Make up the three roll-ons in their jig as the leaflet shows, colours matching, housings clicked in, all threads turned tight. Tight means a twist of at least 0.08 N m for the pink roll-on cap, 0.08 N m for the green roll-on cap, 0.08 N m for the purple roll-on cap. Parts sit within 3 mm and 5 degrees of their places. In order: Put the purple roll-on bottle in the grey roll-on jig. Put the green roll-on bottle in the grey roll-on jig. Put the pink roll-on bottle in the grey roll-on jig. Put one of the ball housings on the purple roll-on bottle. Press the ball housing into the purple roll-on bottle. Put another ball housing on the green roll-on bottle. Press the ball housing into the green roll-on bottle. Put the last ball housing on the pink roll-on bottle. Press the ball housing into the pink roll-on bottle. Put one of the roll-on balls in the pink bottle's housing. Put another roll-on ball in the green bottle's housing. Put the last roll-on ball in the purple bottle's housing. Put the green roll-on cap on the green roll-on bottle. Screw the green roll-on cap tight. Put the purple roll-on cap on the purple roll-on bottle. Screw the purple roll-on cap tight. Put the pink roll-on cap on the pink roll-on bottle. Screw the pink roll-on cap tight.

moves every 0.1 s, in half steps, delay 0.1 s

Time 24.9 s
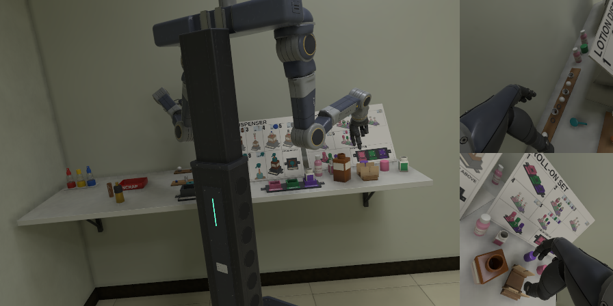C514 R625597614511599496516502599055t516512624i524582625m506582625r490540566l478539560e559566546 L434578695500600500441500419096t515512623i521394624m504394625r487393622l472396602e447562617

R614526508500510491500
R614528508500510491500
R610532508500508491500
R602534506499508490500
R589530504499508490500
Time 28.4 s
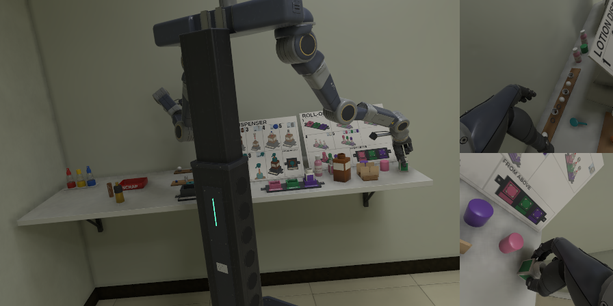C514 R675624619523597493530500595034t515521625i524569626m506569626r490540566l478539559e593551564 L434578695500600500441500419096t515512623i521394624m504394625r487393622l472396602e447562617

Rt502521495i499491498m500491497
R499494497i499490498m500491497r500500497l501500497
R497472498i499489497m499490496r500500497l500500498
R490448497t501519495r500500497l500500498
R469434494500498500500m499490497r500500497l500500498
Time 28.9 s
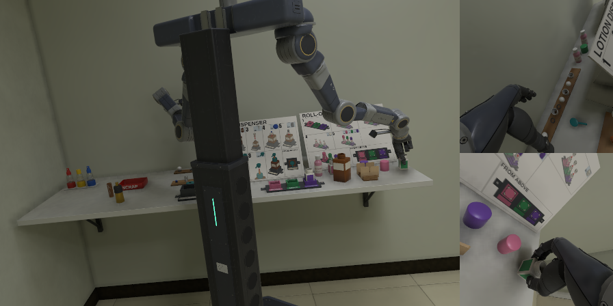C514 R675622619523597493530500595031t515523624i524569625m506569625r490540562l479539556e592551564 L434577695500600500441500419096t515512623i521394624m504394625r487393622l472396602e447562617

R446428491500496500500
R422428489500494500500i499490498r500501497l500501498
R404432488499494502500
R393440491499494502500
R388446491498494503500r499501499l500501498
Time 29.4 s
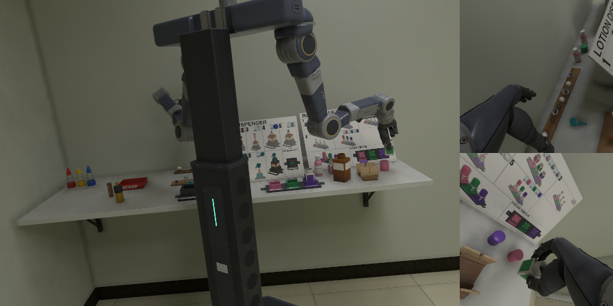C514 R656601617524597494526500597031t515523624i524569625m506569625r490541558l479540553e576561557 L434577695500600500441500419096t515512623i521394624m504394625r487393622l472396602e447562617

R385454493500494504500
R384462495501494503500
R381470496499492502500r500501499l500501500
R377476496498490499500
R377484491497490496500
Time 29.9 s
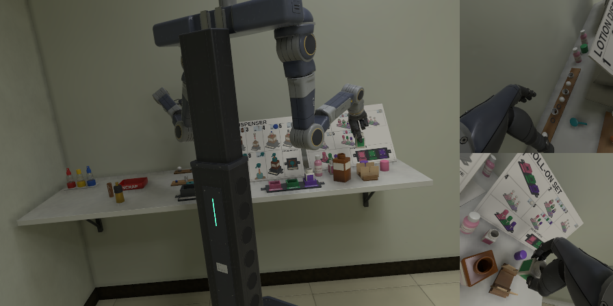C514 R624590615524597495520501598031t515523624i524569625m506569625r490542556l478542551e558567545 L434578695500600500441500419096t515512623i521394624m504394625r487393622l472396602e447562617

R377492487497492494500
R378502476494492490500
R381512466494494490500
R384522466495494493500
R386530471497494496500
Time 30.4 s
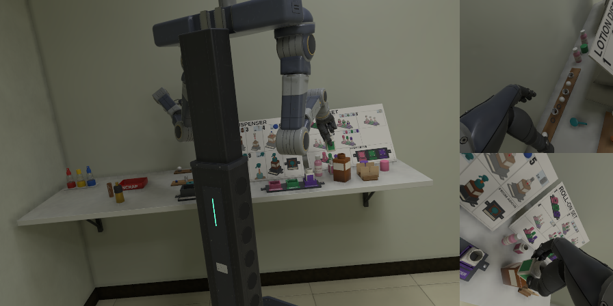C514 R591590609532594493513503599031t515523624i524569625m506569625r490542556l478542551e542564524 L434578695500600500441500419096t515512623i521394624m504394625r487393622l472396602e447562617

R388538484502492501500
R391546495504492505500
R402554503504492509500
R416558508503492511500
R436558508501494510500
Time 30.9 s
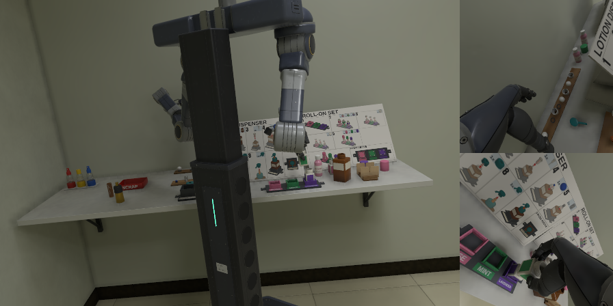C514 R561603607530595497506502600031t515523624i524569625m506569625r490542556l478542551e537557506 L434578695500600500441500419096t515512623i521394624m504394625r487393622l472396602e447562617

R453554506502496508500
R471538502502498505500
R484524500500500504500
R493512501
R497506498
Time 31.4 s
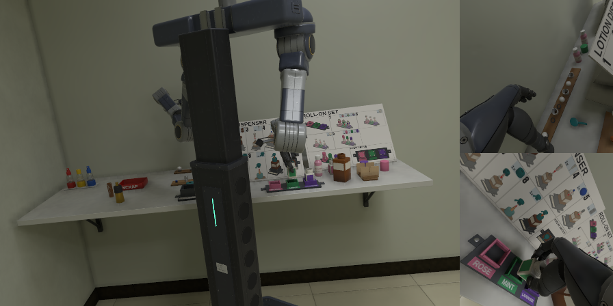C514 R551614609525597498503502600031t515523624i524569625m506569625r490542556l478542551e537557506 L434578695500600500441500419096t515512623i521394624m504394625r487393622l472396602e447562617

R499504497
hold
hold
R501498498
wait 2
R501510498501498503500
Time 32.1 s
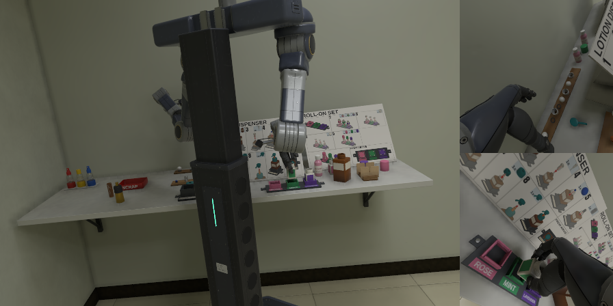C514 R551614609525597498503502600031t515523624i524569625m506569625r490542556l478542551e537557506 L434578695500600500441500419096t515512623i521394624m504394625r487393622l472396602e447562617

R501520498
R503524499
R502526497502500501500
R501524498
R499520497
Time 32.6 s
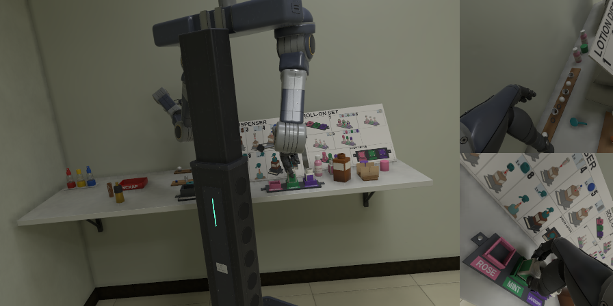C514 R551620609523597498502501600031t515523624i524569625m506569625r490542556l478542551e537557507 L434578695500600500441500419096t515512623i521394624m504394625r487393622l472396602e447562617

hold
R501502498
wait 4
R502500497
hold
hold
R501500498500498500500t501515497i499492498m500493498r500501500
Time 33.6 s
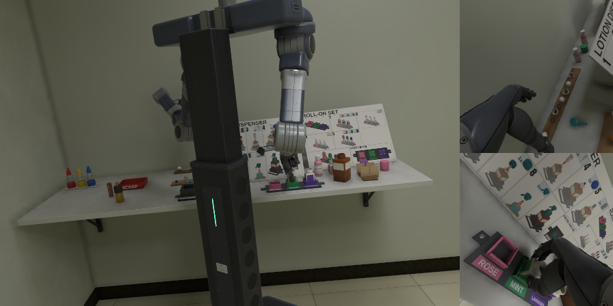C514 R551622609523597499502501600031t515523624i524569625m506569625r490542556l478542551e537558507 L434578695500600500441500419096t515512623i521394624m504394625r487393622l472396602e447562617

R501500498500496500500t500505499i500497499m500497499r500501500
Rt500499500i500501500m500501500r500499500
Rt500498500i500502500m500502500r500499500
Rt500497500i500504500m500504500
R502496497t500497500i500504500m500504500
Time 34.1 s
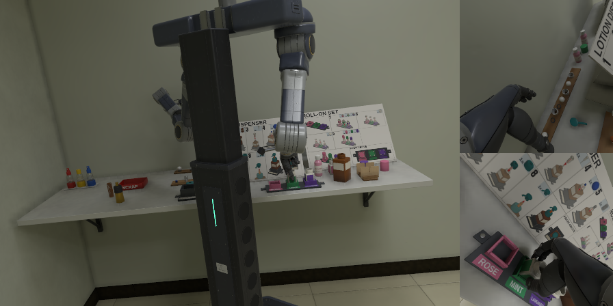C514 R551622609523597499501501600035t515520624i524570625m506570625r490542556l478542551e538558507 L434578695500600500441500419096t515512623i521394624m504394625r487393622l472396602e447562617

R502476497500502500500t500493500i500508500m500508500r500499502l501498502
R501454498500504500500t500496500r500499506l500499503
R501448498r500499506l500499504
R506450501t500498500i500503500m500503500r500500503l500499503
R521458512t500496500i500504500m500504500r500500502l500500502
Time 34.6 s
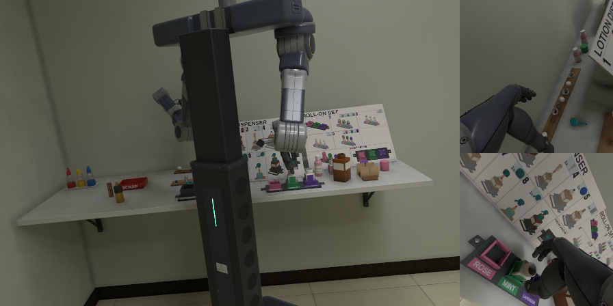C514 R552613609523597499502501600049t515515624i524579625m506579625r490541562l478541555e538557506 L434578695500600500441500419096t515512623i521394624m504394625r487393622l472396602e447562617

R542466523r500500502l501498503
R565468536
R582468546500498500500r500500502l501499503
R594470552501498498500r500500502
R599476552503498499500
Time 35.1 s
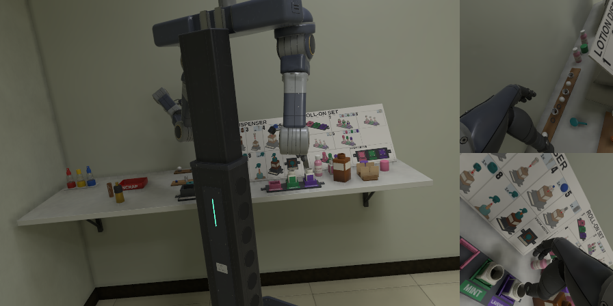C514 R567603619523597499501501600056t515511624i524582625m506583625r490541565l479539559e542562516 L434578695500600500441500419096t515512623i521394624m504394625r487393622l472396602e447562617

R598482550503498499500
R593490547503496499500
R583504539 L500498496
R573520529503498499500
R560534520500498500500
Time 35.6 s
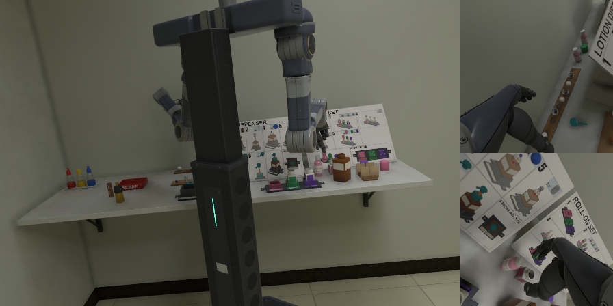C514 R592602632524597501499500600056t515511624i524582625m506583625r490541566l479539559e551567536 L434578695500600500441500419096t515512623i521394624m504394625r487393622l472396602e447562617

R550542514498498499500
R537536507
R526526503500498500500
R513514501
hold
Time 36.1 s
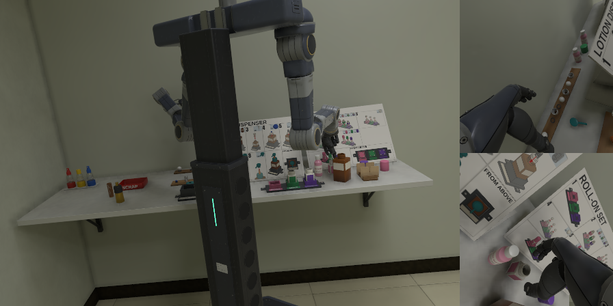C514 R603611636524597500497501600056t515511624i524582625m506583625r490541566l479539559e556567543 L434578695500600500441500419096t515512623i521394624m504394625r487393622l472396602e447562617

hold
R499498497
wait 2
R499516497501500498500
R497532496
R497542496
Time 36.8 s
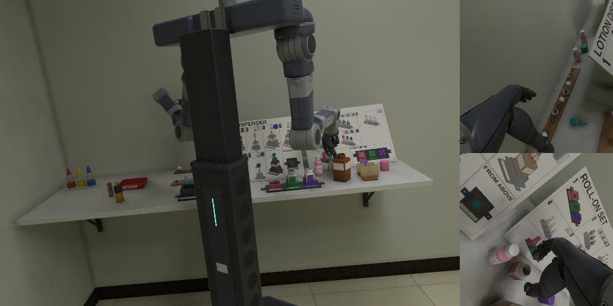C514 R603612636524597501497500600056t515511624i524582625m506583625r490541566l479539559e556567543 L434578695500600500441500419096t515512623i521394624m504394625r487393622l472396602e447562617

R499544497t500504500i499496500m500496500
R499540497t500505500i499495500m500495500
R499532497t500505500i500495500m500495500
R501516498t500504500i500495500m500495500
R501504498t500504500i500495500m500495500
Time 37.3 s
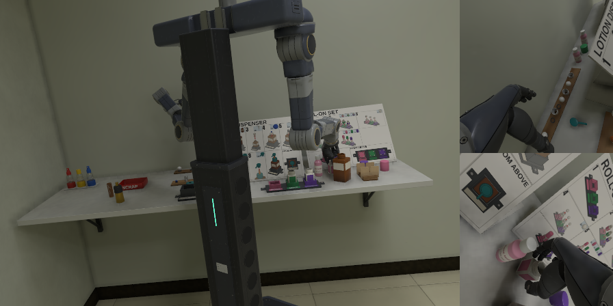C514 R603624636524597500497500600048t515515624i523578625m506578625r490541566l479539559e556567543 L434578695500600500441500419096t515512623i521394624m504394625r487393622l472396602e447562617

Rt500504500i500495500m500495500
Rt500504500i500495500m500495500
Rt500504500i500495500m500495500
Rt500504500i500495500m500495500
Rt500499500i500494500m500495500
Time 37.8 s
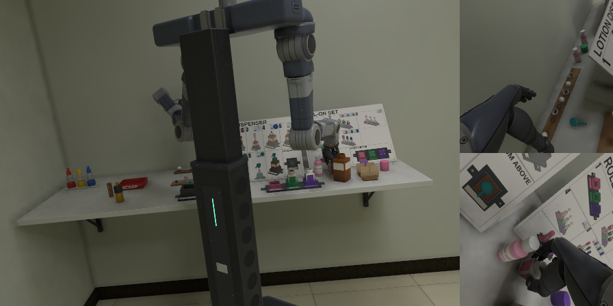C514 R603624636524597501497500600035t515521624i524570626m506570625r490541566l479539559e556567543 L434578695500600500441500419096t515512623i521394624m504394625r487393622l472396602e447562617

Rt500505499i500498499m500498499
Rt501514497i499496498m500496498r500500498l500501498
Rt502523495i499494498m500494497r500500497l501500497
R499492497t502521495i499491498m500492497l501500497
R499466497i499489498m500490497r500500497l501500497
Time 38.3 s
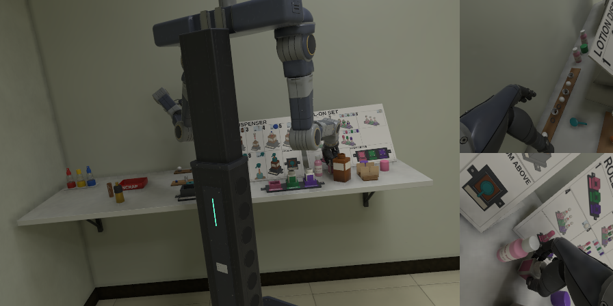C514 R603624636524597501497500600031t515522624i524569625m506569625r490541564l479539558e556567543 L434578695500600500441500419096t515512623i521394624m504394625r487393622l472396602e447562617

R499434497r500500497
R493404496503504499500l500500498
R484392496503506499500r500500497l500500498
R471404491503506499500
R460428485502508501500r500501497l500501498
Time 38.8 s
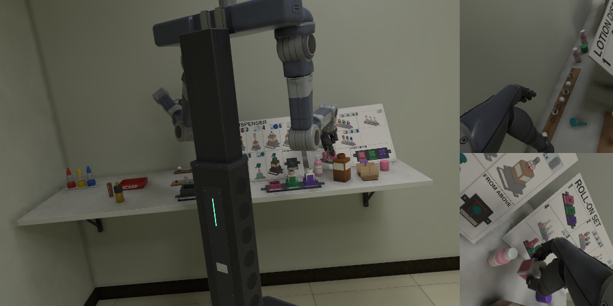C514 R601605635525597501499499600031t515523624i524568626m507569625r490540560l479539554e555567542 L434578695500600500441500419096t515512623i521394624m504394625r487393622l472396602e447562617

R446456477500506500500
R431476471498504499500
R409496461r499501498l500501499
R392508456499502502500
R383512456499502502500
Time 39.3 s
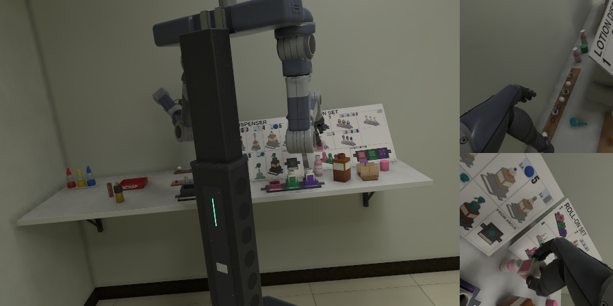C514 R584594629526597500504499600031t515523624i524568626m507569625r490541557l479540552e549566532 L434578695500600500441500419096t515512623i521394624m504394625r487393622l472396602e447562617

R382512457499502502500
R384514458
R385518459e494484453
R396532461499500502500
R410546464
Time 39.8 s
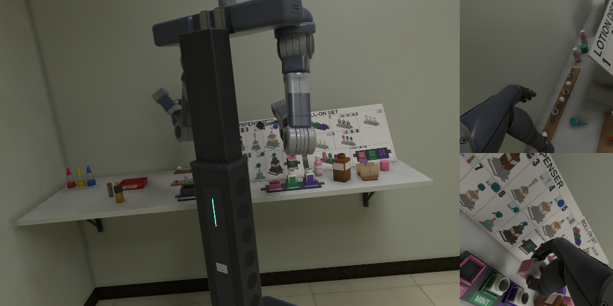C514 R552598617525597500505499600031t515523624i524568626m507569625r490542556l478541551e546562515 L434578695500600500441500419096t515512623i521394624m504394625r487393622l472396602e447562617

R430556470502500501500
R449558476
R469546483
R483530490
R491518495
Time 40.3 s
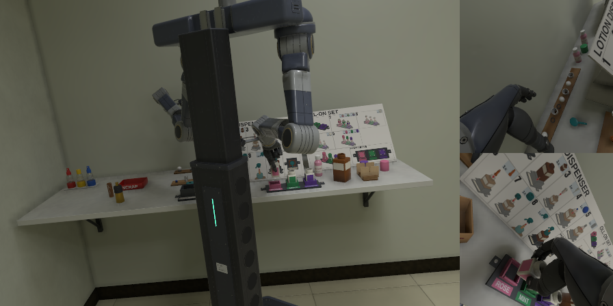C514 R534612610525597500505499600031t515523624i524568626m507569625r490542556l478541551e546560509 L434578695500600500441500419096t515512623i521394624m504394625r487393622l472396602e447562617

R497510496
R500504496
hold
hold
hold
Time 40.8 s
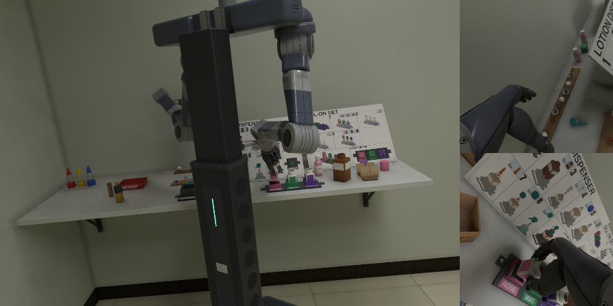C514 R533615609524597500505499600031t515523624i524568626m507569625r490542556l478541551e546560509 L434578695500600500441500419096t515512623i521394624m504394625r487393622l472396602e447562617

R501510498502498501500
R502520497501496503500
R500526496
R501526498
R501524498
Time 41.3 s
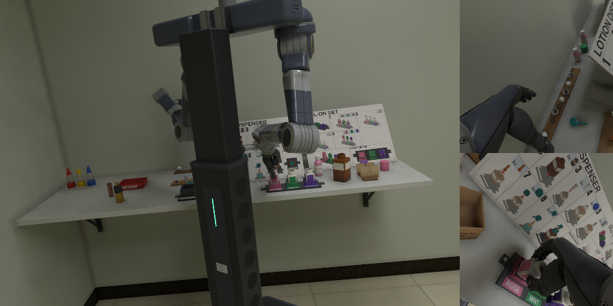C514 R532619609523597500503499600031t515523624i524568626m507569625r490542556l478541551e545560509 L434578695500600500441500419096t515512623i521394624m504394625r487393622l472396602e447562617

R502520497
R501510498
R501502498
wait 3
Li501500500r500508501l500501501
Li502500500m501500500r500538496l502520507
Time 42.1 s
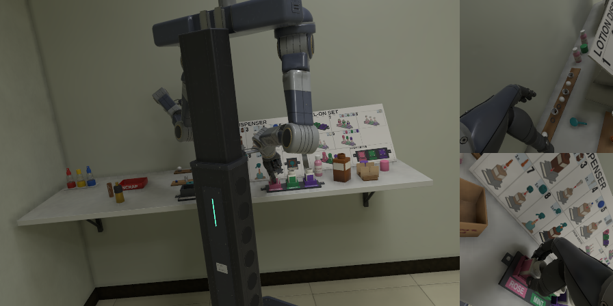C514 R533622609523597501503499600031t515523624i524568626m507568625r490542556l478541551e545560509 L434578695500600500441500419096t515512623i521394624m504394625r487393622l472396602e447562617

Li502500500m502500500r502563471l505552498
Lr502553450l507562471
Lr502525452l505540452
Lr501504474l502513464
Ll500500483
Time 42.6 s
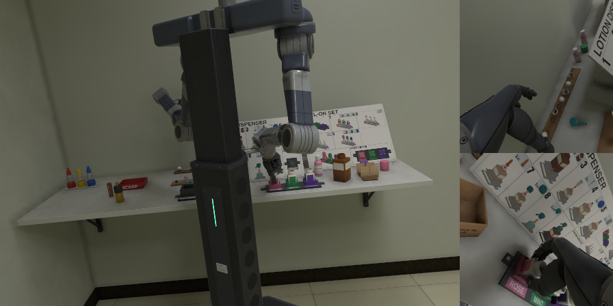C514 R533622609523597501503499600031t515523624i524568626m507568625r490542556l478541551e545560509 L434578695500600500441500419096t515512623i523394624m506394625r489460571l479462569e447562617

Lr500500498
Rt501510498i499495499m500495498 L503510504t500492501i500511501m500508500r500500498l500499497
R502502497500496500500t500501500i500499500m500499500 L507534513500498500500t500488501i500515501m500512500
Rt500499500i500502500m500501500 L512560523500494500500t500488501i501513500m500512500
Rt500498500i500503500m500503500 L518584530500492500500t500488500i501511500m500512500
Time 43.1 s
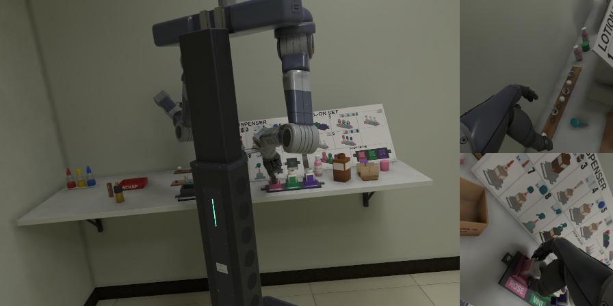C514 R533622609523597501502498600033t515521624i524569626m507569625r490542556l478541551e545560509 L434583697501600500442500419082t515503624i523407625m506403625r490460566l478461560e448562617

Rt500497500i500504500m500504500 L519598536500492500500t500487500i500512500m500512500
Rt500492500i500509500m500509500r500499502l500499502 L521604537500492500500t500488500i500512500m500512500
R499486497t500495500r501497503l501498503 L520598534502492501500t500488500i500505500m500512500
R499460497500502500500r500499506l500499505 L516586529502492501500t500496500i500505500m500505500
R502446497r500500504 L513566521502492501500t500497500i500503500m500505500
